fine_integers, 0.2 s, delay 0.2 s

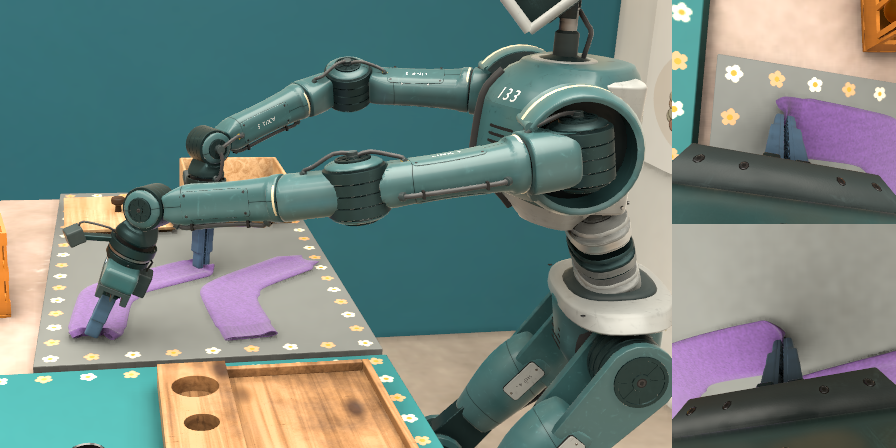R 605 -122 811, 5 5 -100, -77 -63 -7, 2. L 726 190 813, 41 -3 -91, 9 -99 7, 3. Base. Camera 411 1560 1412, -2 -95 -30, -100 1 4
60548,-12211,81067,-27806,13153,-393,240,72582,19049,81296,30164,1594,6466,342,0,0,0

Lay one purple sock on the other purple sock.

58114,-12801,87189,-28103,12500,-282,8,69532,18681,87193,30420,2101,5115,0,-2,-7,1
